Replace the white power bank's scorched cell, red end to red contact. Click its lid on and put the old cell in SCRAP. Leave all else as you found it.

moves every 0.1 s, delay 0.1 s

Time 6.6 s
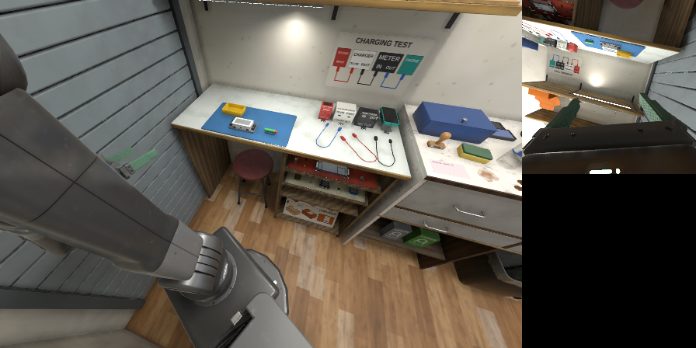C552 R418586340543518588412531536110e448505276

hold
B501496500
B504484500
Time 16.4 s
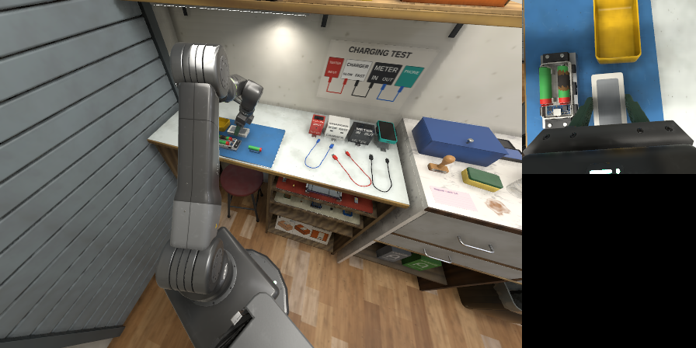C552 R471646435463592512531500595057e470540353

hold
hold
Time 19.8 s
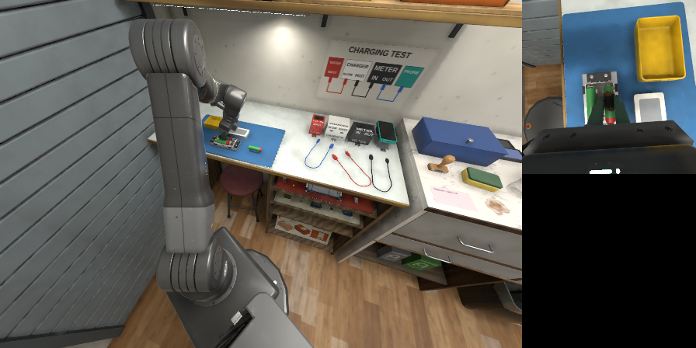C552 R455642420463592512531500595017e462528341

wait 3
R500493499
R500486499
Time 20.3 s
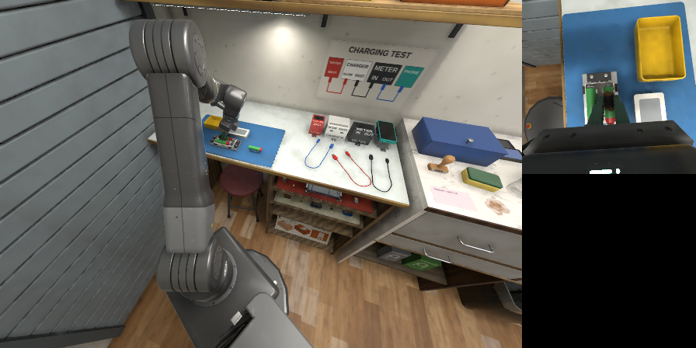C552 R455642420463592512531500595016e462529341

R500477501
R498475505
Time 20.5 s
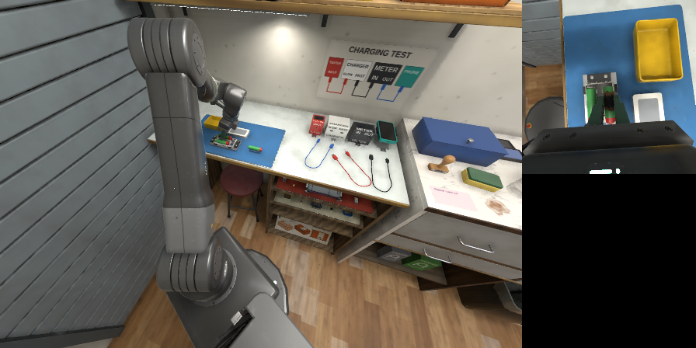C552 R455639420463592512531500595016e462528340

R492480521
R487487537
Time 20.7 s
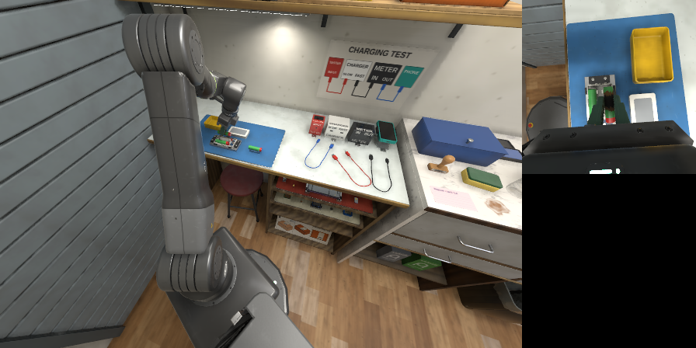C552 R455634421463592512531500595016e461526339

R484495546
R484498546
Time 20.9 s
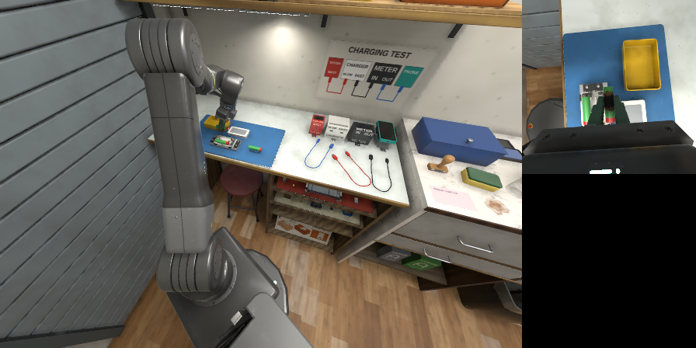C552 R452631432463592511531500595016e459532346

R485500541
R488502534
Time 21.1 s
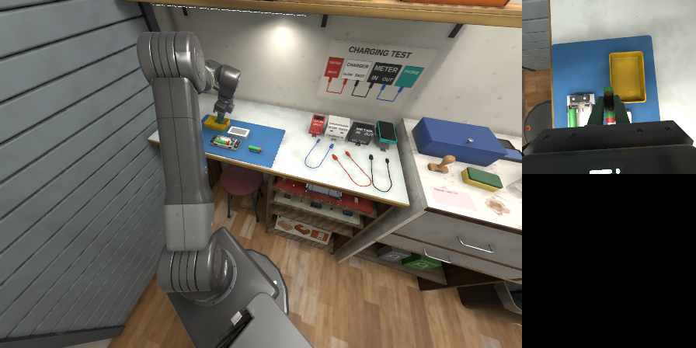C552 R448631442463592511531501595016e458539352

R491506522
R493508511
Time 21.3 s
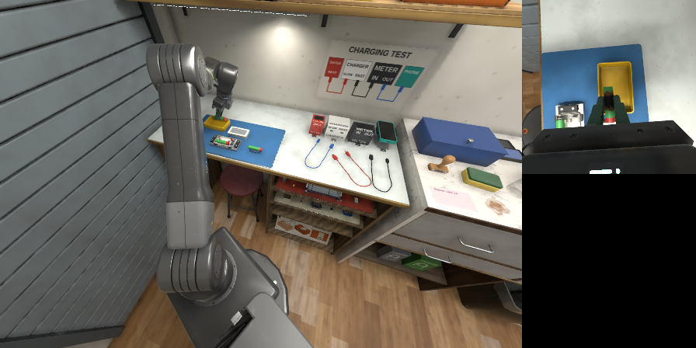C552 R446631447463592511531501595016e457541354

hold
hold
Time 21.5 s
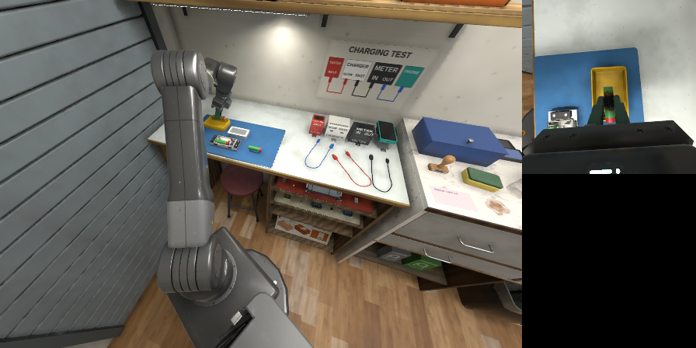C552 R444634450463592512531500595016e456544357

hold
R500499499
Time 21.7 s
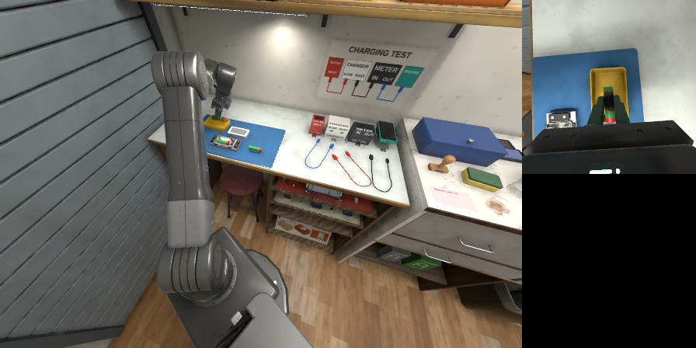C552 R444634450463592512531500595016e456544357

R499501499
R495507501500501500500
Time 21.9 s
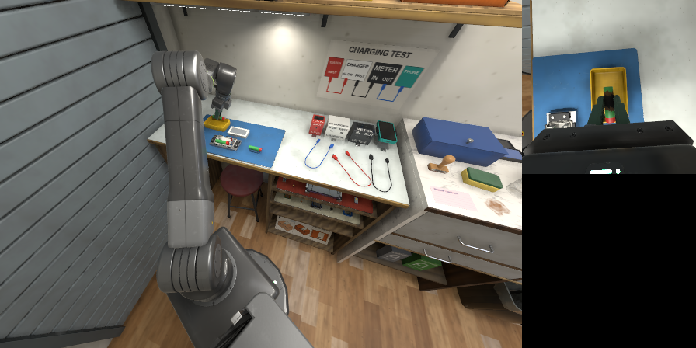C552 R444634451463592512531500595016e456544357

R490514503
R491518503500501500500
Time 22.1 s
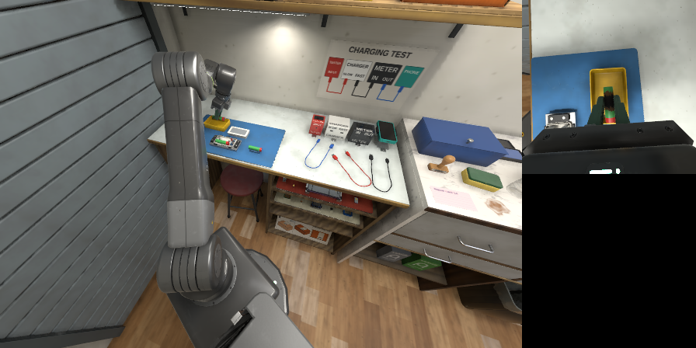C552 R443636451463592512532500595016e455546358

R494519501
R498514499
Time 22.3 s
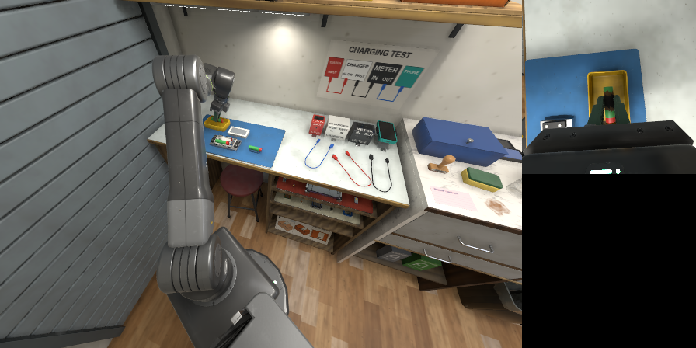C552 R441640452463592512532500595016e455547359

R499509499501500500513
R500504498
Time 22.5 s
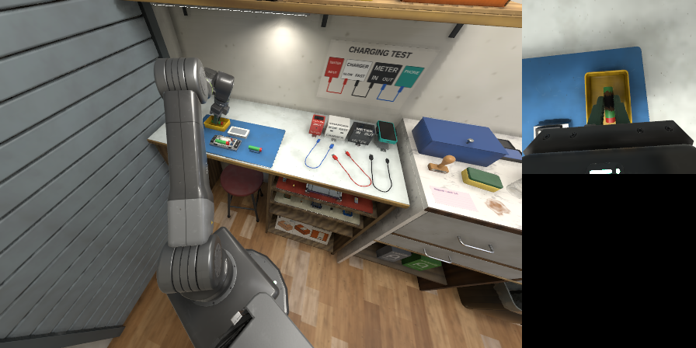C552 R441644452463592512532500595016e454549360

R500501498
hold
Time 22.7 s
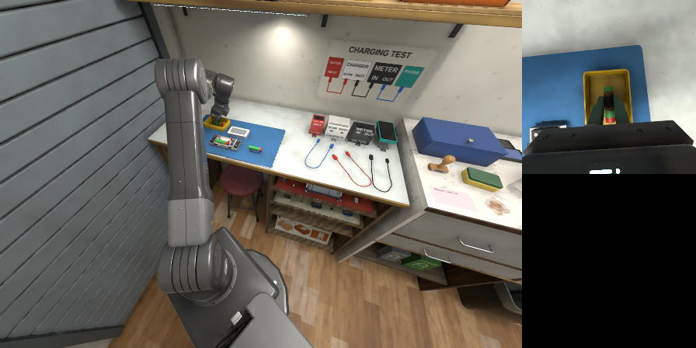C552 R441644452463592513532500595016e454549360

hold
hold
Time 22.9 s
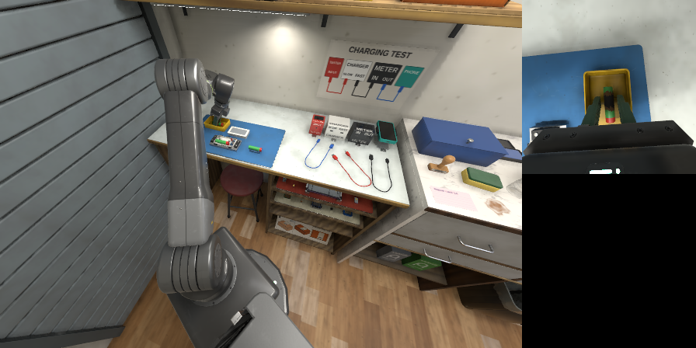C552 R441645452463592513532500595029e454549360

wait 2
R500486499
R501473497500500500503
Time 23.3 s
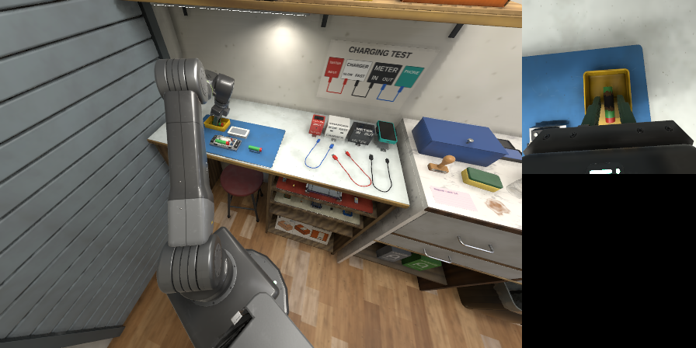C552 R441644452463592513532500595029e454548360

R509465490
R519466481
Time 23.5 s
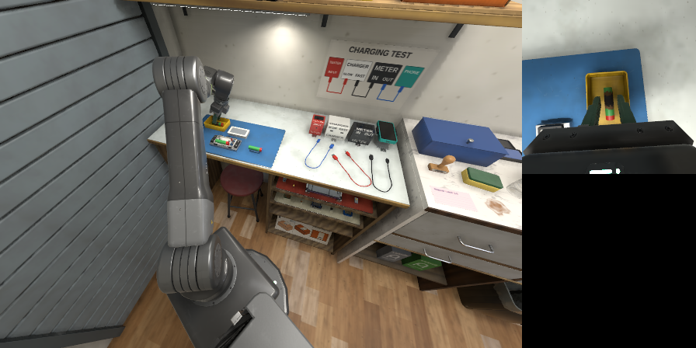C552 R441637451463592513532500595029e455544357

R530477471500501500500
R537491465
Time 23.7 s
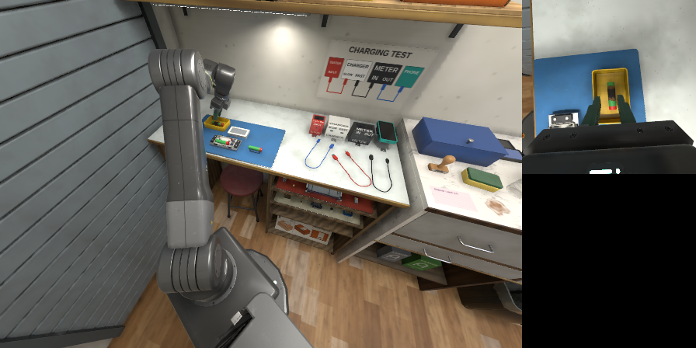C552 R445632448463592513532500595031e456541354

R540499463499501499500
R540500462
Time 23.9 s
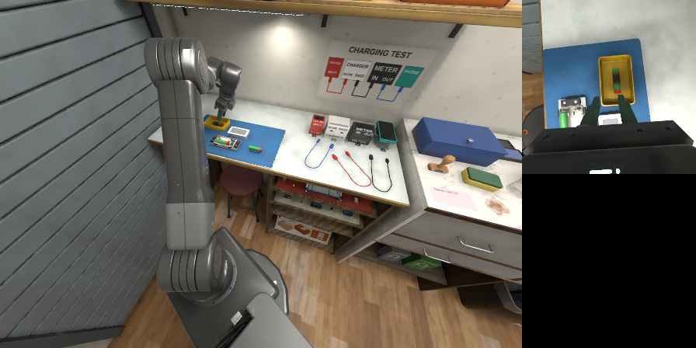C552 R455630439463592513533500594032e462534347

R540499462
R540499462500501500500
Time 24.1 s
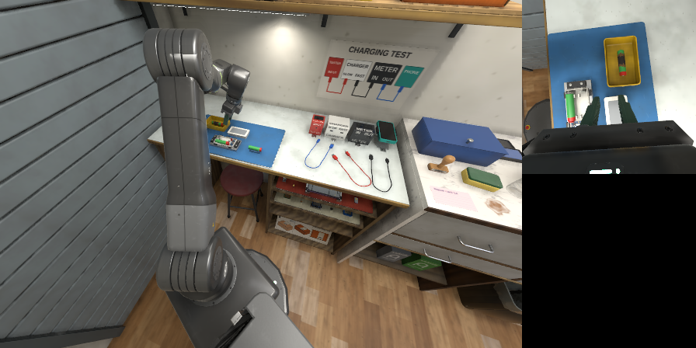C552 R461630433464592513534500594032e464531345

R540499462
R540499462
